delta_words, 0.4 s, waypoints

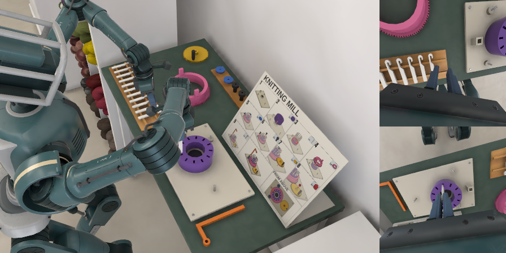R -33 978 836, 0 100 0, -42 0 91, 4. L -138 1042 1054, 18 98 -10, 8 -12 -99, 20. Base. Camera 1143, 0 74 67, 100 0 0

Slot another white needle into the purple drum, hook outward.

R down 4 away 1 close 4 L left 26 down 53 away 17 tipaway 4 ccw 20 tipleft 11 B500500500
